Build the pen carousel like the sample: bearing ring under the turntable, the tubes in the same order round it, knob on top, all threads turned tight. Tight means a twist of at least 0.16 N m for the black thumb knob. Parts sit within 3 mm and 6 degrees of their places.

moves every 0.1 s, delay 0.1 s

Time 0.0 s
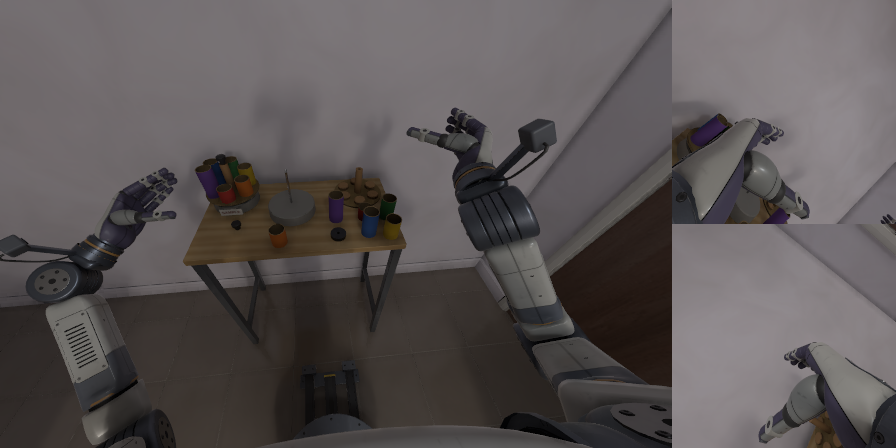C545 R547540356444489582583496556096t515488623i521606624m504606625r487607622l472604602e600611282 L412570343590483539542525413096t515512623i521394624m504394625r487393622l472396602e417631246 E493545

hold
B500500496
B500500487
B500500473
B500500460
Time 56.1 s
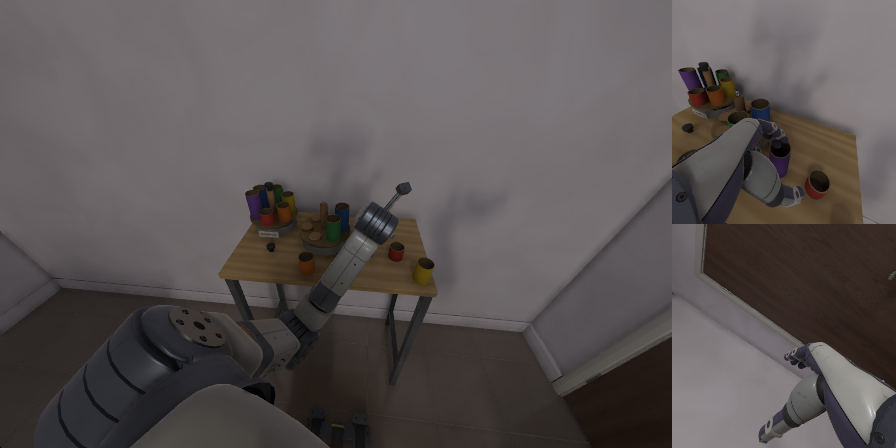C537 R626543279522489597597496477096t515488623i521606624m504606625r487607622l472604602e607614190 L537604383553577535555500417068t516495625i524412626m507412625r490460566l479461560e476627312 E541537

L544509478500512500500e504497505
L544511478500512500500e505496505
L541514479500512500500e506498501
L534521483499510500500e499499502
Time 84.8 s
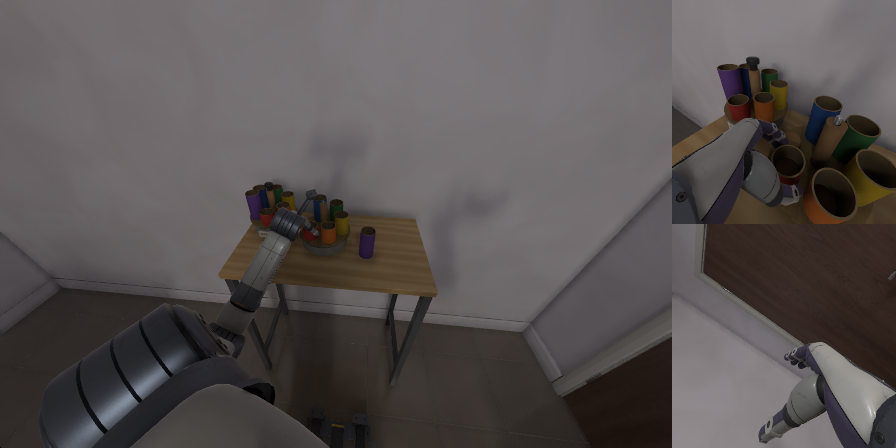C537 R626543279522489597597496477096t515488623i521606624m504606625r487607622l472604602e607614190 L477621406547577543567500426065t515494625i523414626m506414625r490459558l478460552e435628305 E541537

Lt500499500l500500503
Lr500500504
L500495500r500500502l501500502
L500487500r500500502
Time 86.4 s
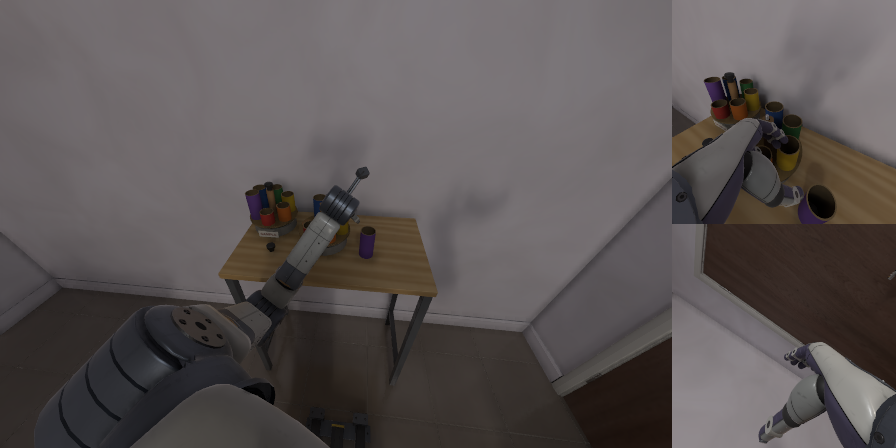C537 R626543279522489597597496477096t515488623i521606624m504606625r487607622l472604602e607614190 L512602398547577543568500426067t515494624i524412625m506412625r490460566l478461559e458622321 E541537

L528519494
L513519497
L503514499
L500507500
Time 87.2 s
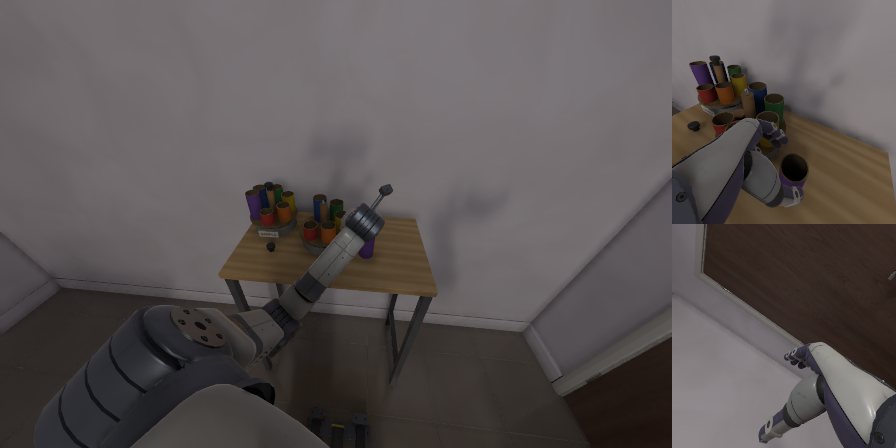C537 R626543279522489597597496477096t515488623i521606624m504606625r487607622l472604602e607614190 L525612395547578542567500426067t515494624i524412625m506412625r490460566l478461559e464625317 E541537

L502504503
L505509505e500499501
L507516506e499501498
L506521505e499503495
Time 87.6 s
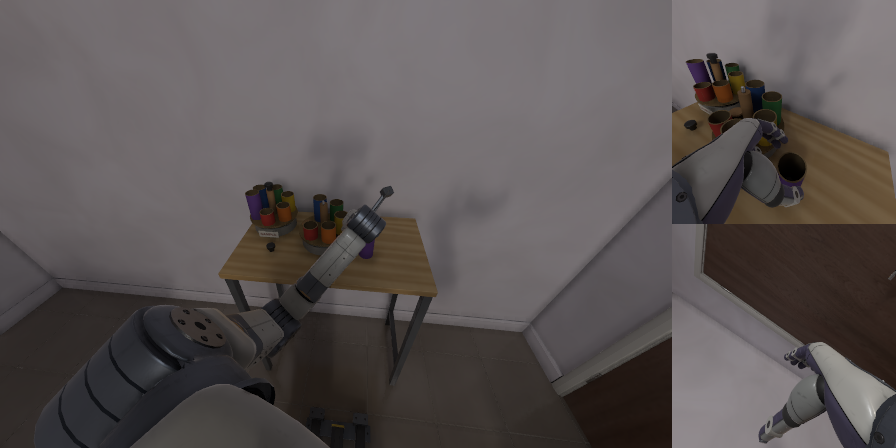C537 R626543279522489597597496477096t515488623i521606624m504606625r487607622l472604602e607614190 L526614397547578542567500426067t515494624i524412625m506412625r490460566l478461559e465625317 E541537

L503520503500499500500e498504494
L501514501
L500507500
hold
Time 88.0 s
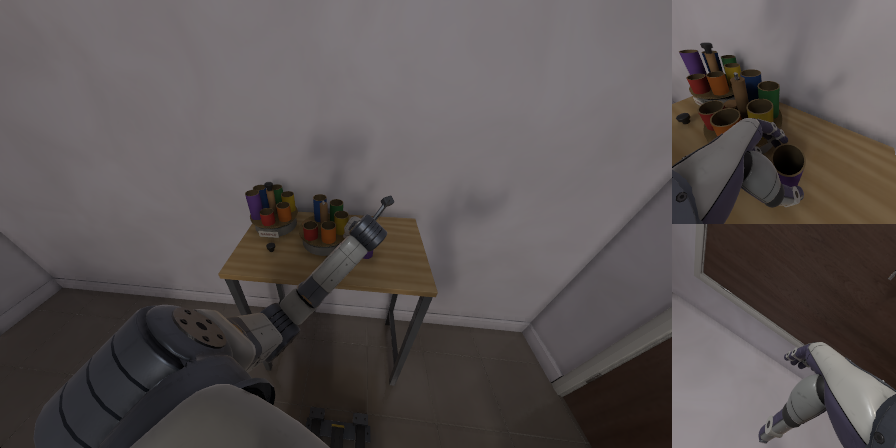C537 R626543279522489597597496477096t515488623i521606624m504606625r487607622l472604602e607614190 L527622398547578542567500426067t515494624i524412625m506412625r490460566l478461559e464626315 E541537

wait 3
Lt500496500i500505500m500505500
hold
Lt500496500m500505500
Lt500496500i500505500m500505500
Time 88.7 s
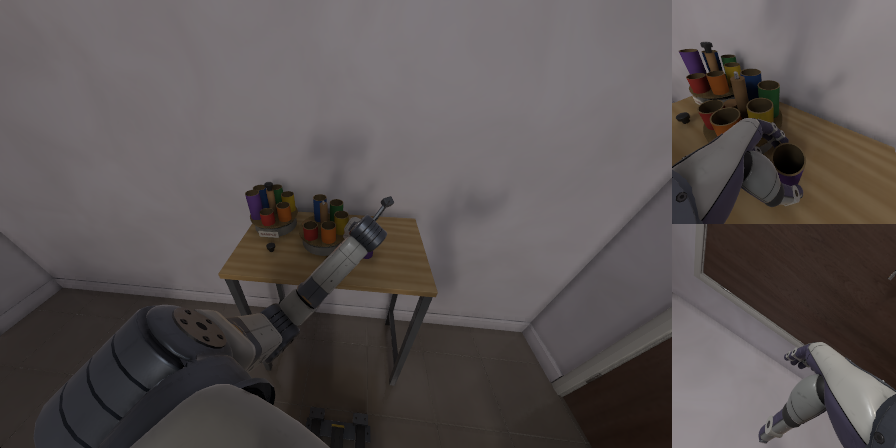C537 R626543279522489597597496477096t515488623i521606624m504606625r487607622l472604602e607614190 L527622398547578542567500426061t515492625i524416625m506416625r490460566l478461559e464626315 E541537

Lt500496500i500505500m500505500
Lt500496500i500505500m500505500
Lt500496500i500505500m500505500
Lt500496500i500505500m500505500
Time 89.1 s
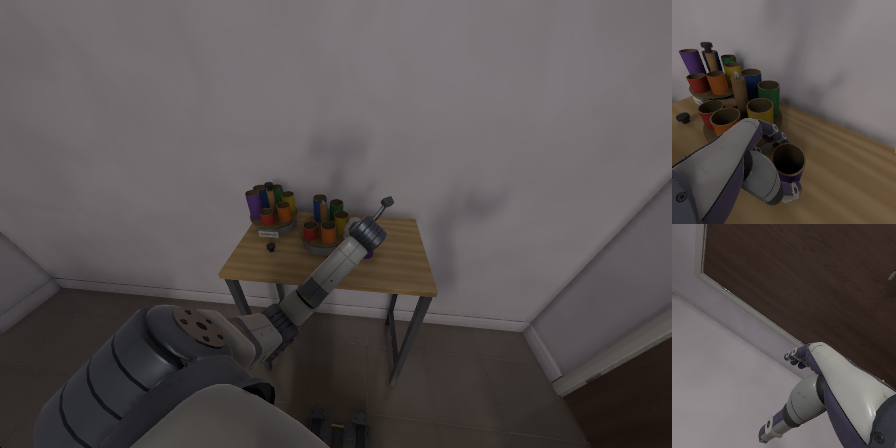C537 R626543279522489597597496477096t515488623i521606624m504606625r487607622l472604602e607614190 L527622398547578542567500426051t515487625i524422626m506421625r490460566l478461559e464626315 E541537

Lt500501500i500505500m501500500
Lt500496499i500501499m500502499
Lt501490499i500503499m500504499r500500498l501499498
Lt501484498i499505499m500507498r500500497
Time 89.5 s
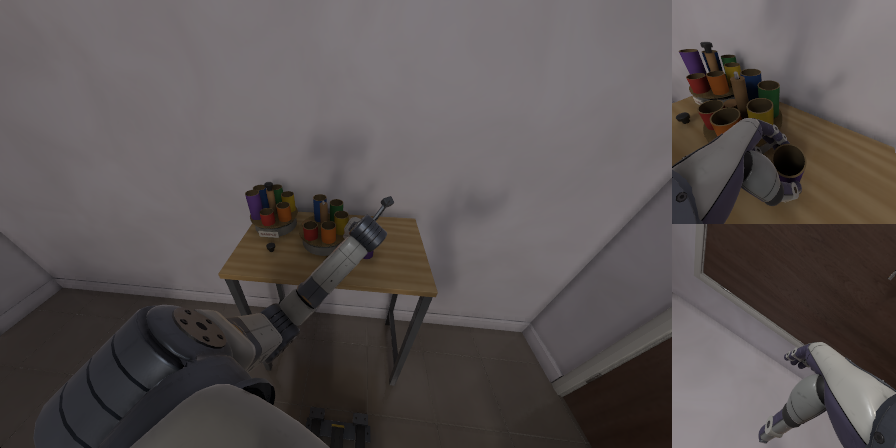C537 R626543279522489597597496477096t515488623i521606624m504606625r487607622l472604602e607614190 L527622398547578542567500426048t515487624i524425625m506424625r490460566l478461559e464626315 E541537

L500495500l501499497
L500486500t501485498i499508499m500508498r500500497
L500472500r500500497l500500498
L500459500l500500498
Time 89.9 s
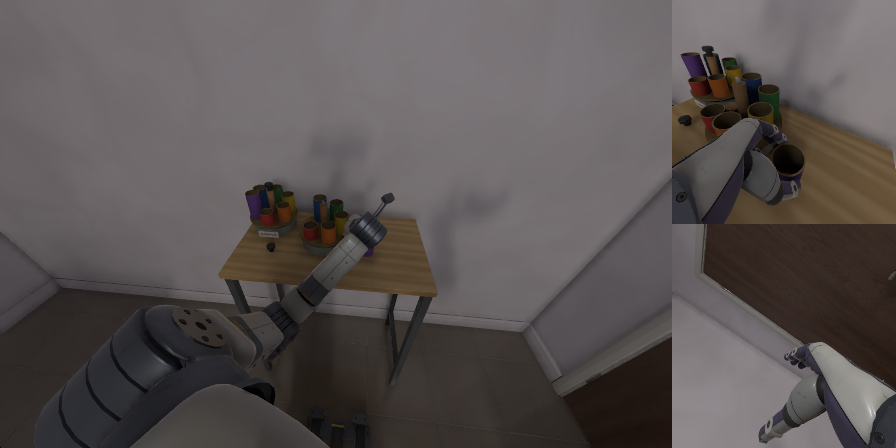C537 R626543279522489597597496477096t515488623i521606624m504606625r487607622l472604602e607614190 L527618398547578542567500426045t515485624i523425625m507424625r490460562l479460556e465625316 E541537

L499450500r500500497l500500498e513482522
L498446499e513478525
L487451499500499500500t500485498r500499497l500499498
L470462497500497500500
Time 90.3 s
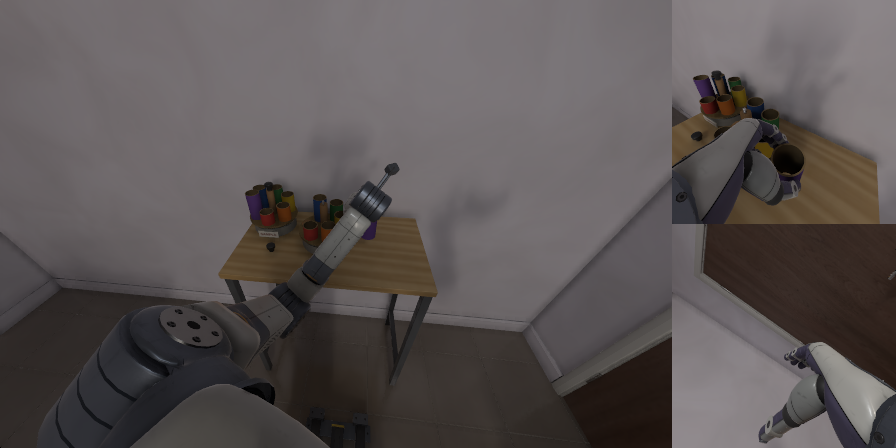C537 R626543279522489597597496477096t515488623i521606624m504606625r487607622l472604602e607614190 L526596398547577543568500426045t515485624i524425625m507425625r491460559l479460554e470618324 E541537

L455474496500496500500
L448485495500496500500t501485498r499499499l500499498
L445492496500495500500
L445493497500495500500e467502498
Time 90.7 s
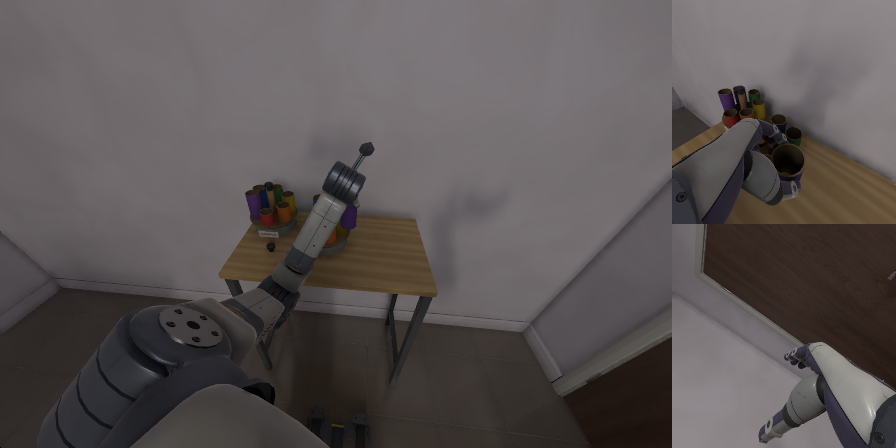C537 R626543279522489597597496477096t515488623i521606624m504606625r487607622l472604602e607614190 L507586396544577545572500430045t515485624i524425625m507425625r490458557l478459551e464615328 E541537

L446492503500495501500r500499499e467499499
L448492511500495501500e472496500
L455492524500494500500e479492504
L465493538500495500500
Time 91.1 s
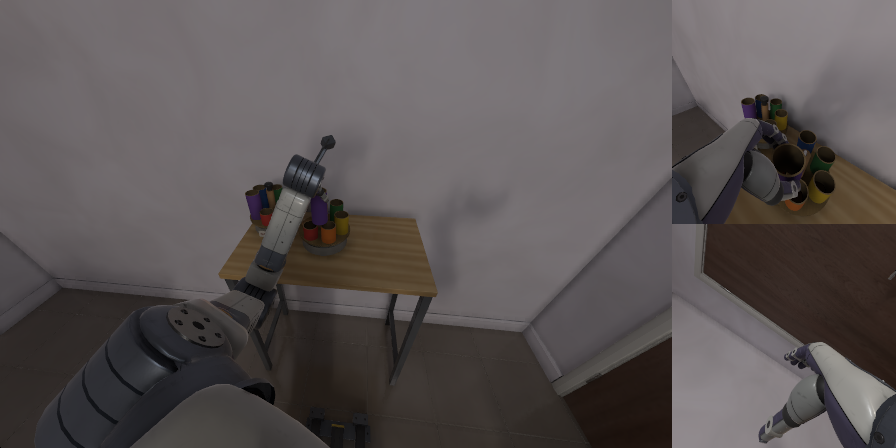C537 R626543279522489597597496477096t515488623i521606624m504606625r487607622l472604602e607614190 L484583399540577549577500436045t515485624i524425625m507425625r490457556l478458551e451615327 E541537

L475498546500495500500
L483509547500496500500
L490523538
L496538520e495513488
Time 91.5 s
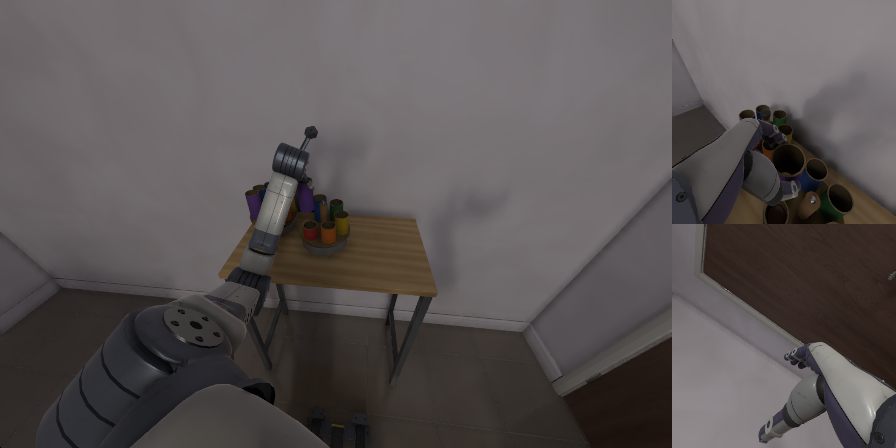C537 R626543279522489597597496477096t515488623i521606624m504606625r487607622l472604602e607614190 L473585418538578550580499441045t515485624i524425625m507425625r490457556l478458550e447610331 E541537

L499541507501499500500e493518482
L500533501
L501518499
L501508499
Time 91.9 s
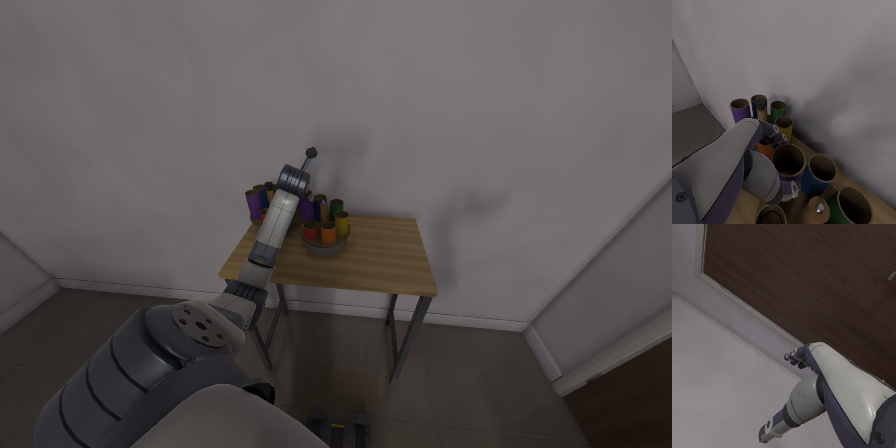C537 R626543279522489597597496477096t515488623i521606624m504606625r487607622l472604602e607614190 L473599421537577551581500441045t515485624i524425625m507425625r490457556l478458550e446616326 E541537

hold
hold
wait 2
L500504501
L500509501
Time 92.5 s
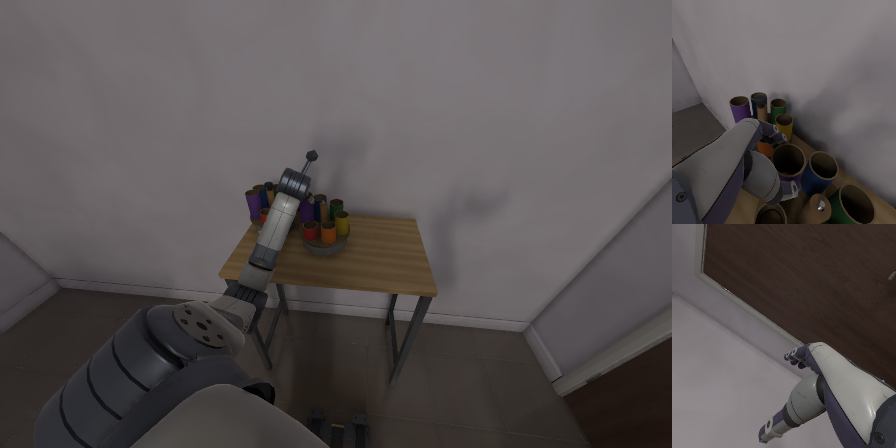C537 R626543279522489597597496477096t515488623i521606624m504606625r487607622l472604602e607614190 L473600421537577551581500441045t515485624i524425625m507425625r490457556l478458550e445617324 E541537

L500511501
L500510500
L499509500
L500508500
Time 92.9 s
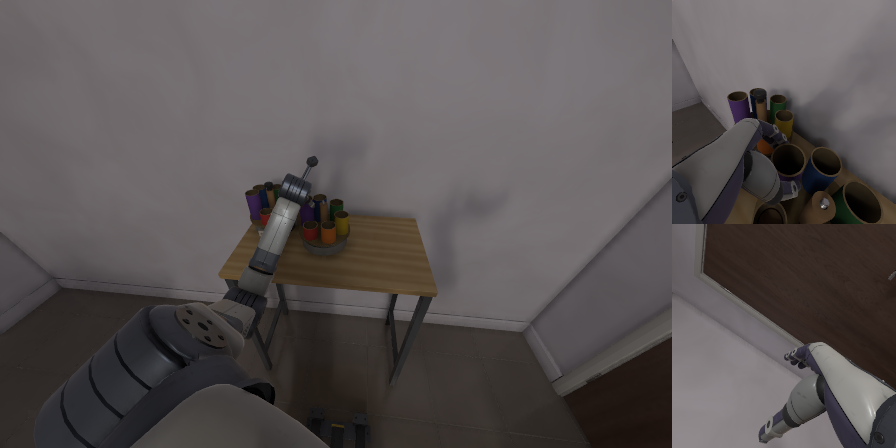C537 R626543279522489597597496477096t515488623i521606624m504606625r487607622l472604602e607614190 L473605421537577551581500441045t515485624i524425625m507425625r490457556l478458550e445618323 E541537

L500505500
hold
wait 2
Lt501492499i500503499m500504499
Lt501500500i500501500m500501500
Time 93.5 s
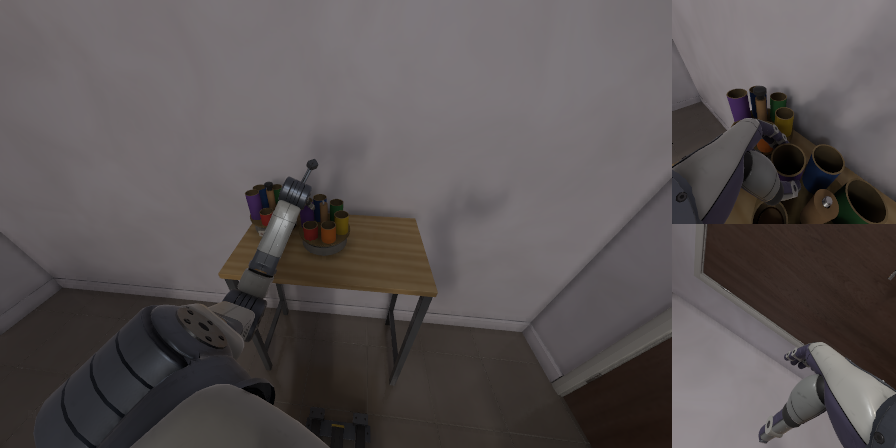C537 R626543279522489597597496477096t515488623i521606624m504606625r487607622l472604602e607614190 L473606421537577551581500441045t515485624i524425625m507425625r490457556l478458550e445619322 E541537

Lt500502500i500498500m500498500
Lt500504500i500496500m500496500
Lt500509500i500488500m500488500r500501502l500501501
Li500489500r500503503l501502505
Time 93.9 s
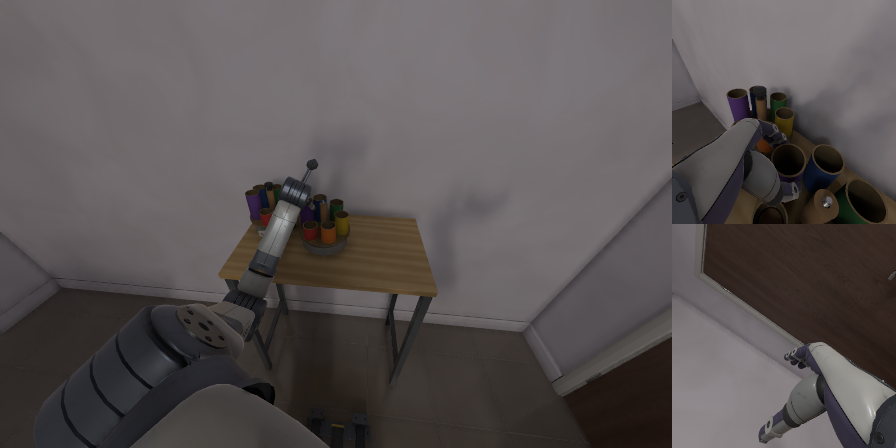C537 R626543279522489597597496477096t515488623i521606624m504606625r487607622l472604602e607614190 L473606421537577551581500441049t515488624i524424625m507423625r490457556l478458550e445619321 E541537

Lt500504500r500502506l500501504
Lr500501504l501502504
Lr500500503l500501504
Lr500500502l501501504
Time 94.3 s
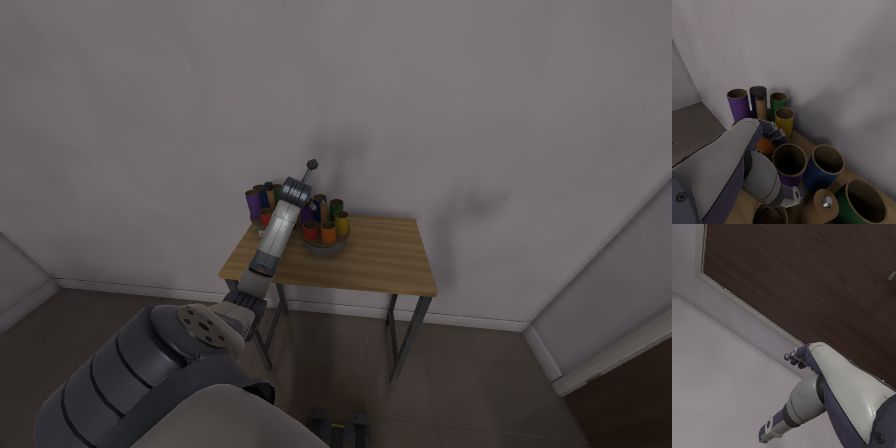C537 R626543279522489597597496477096t515488623i521606624m504606625r487607622l472604602e607614190 L473606421537577551581500441068t515495624i524412625m507412625r490460561l478460555e445619322 E541537

L500495500r500500502
L500487500r500500502
L499481493498500502500r500500502l500500501
L497478482495501505500r500500502
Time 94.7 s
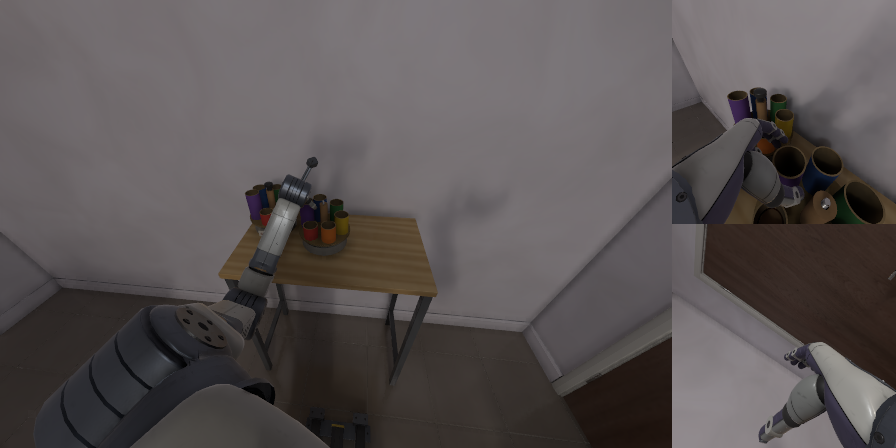C537 R626543279522489597597496477096t515488623i521606624m504606625r487607622l472604602e607614190 L472604421537577551581500441068t515495624i524412625m507412625r490460564l479461559e445618323 E541537

L492484474492503507500e487490506
L486498470489504509500
L480509473487504511500
L476512482486505511500
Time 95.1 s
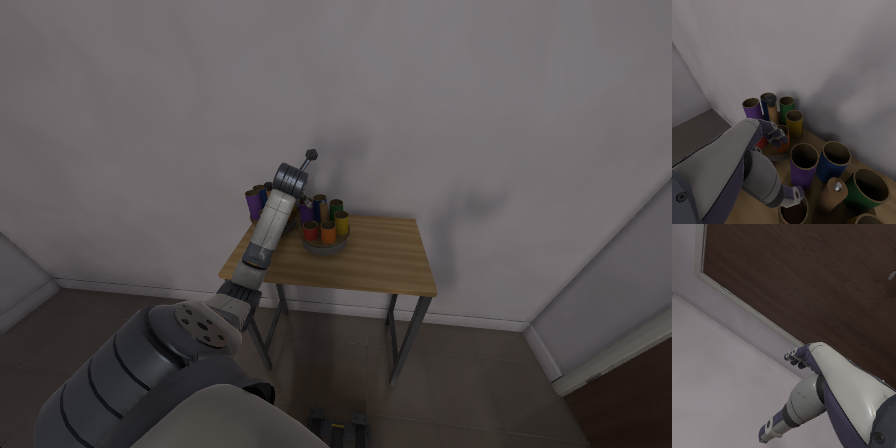C537 R626543279522489597597496477096t515488623i521606624m504606625r487607622l472604602e607614190 L469599411531586541579502439068t515495624i524412625m507412625r490460566l479461560e441615325 E541537

L472513490486505511500
L468513495487504511500
L466514498487504512500
L466514499487504511500
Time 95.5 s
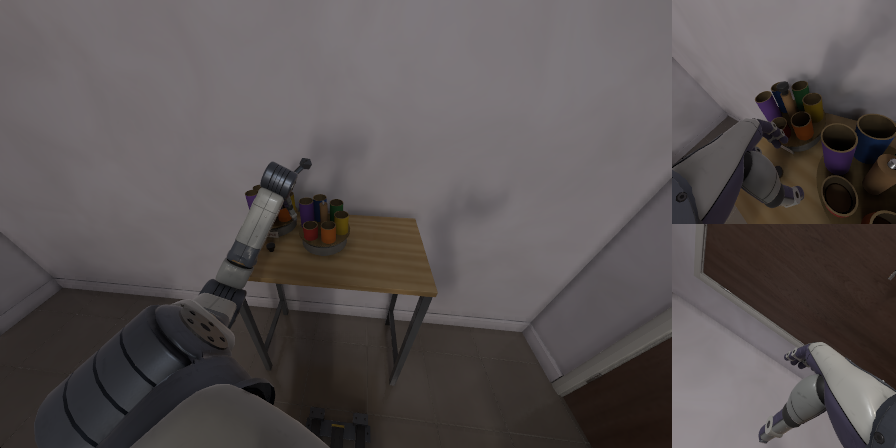C537 R626543279522489597597496477096t515488623i521606624m504606625r487607622l472604602e607614190 L456605405517596522574502433068t515495624i524412625m507412625r490460566l479461560e432613324 E541537

L468520500488504510500
L472531500489504509500
L481539500493503507500e487504488
L491542500497501504500e493509486
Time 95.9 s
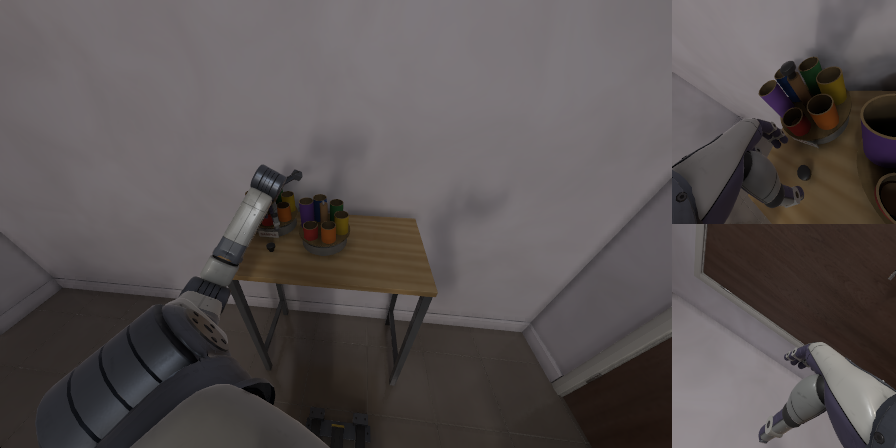C537 R626543279522489597597496477096t515488623i521606624m504606625r487607622l472604602e607614190 L444612404505600505570500429068t515495624i524412625m507412625r490460566l479461560e425610322 E541537

L498536500499500501500
L500526500
L500515500
hold
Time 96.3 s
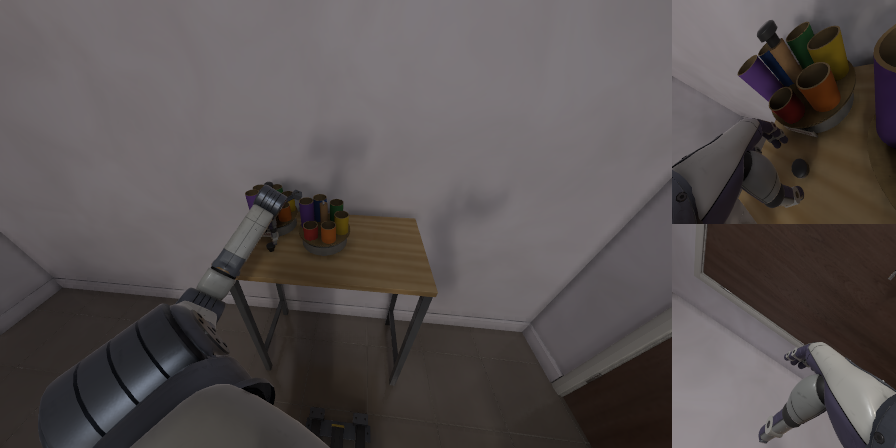C537 R626543279522489597597496477096t515488623i521606624m504606625r487607622l472604602e607614190 L440629404500600500569500428068t515495624i524412625m507412625r490460566l479461560e423614317 E541537

L500501500
hold
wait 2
L501508500t500495500i500506500m500505500
L501516500
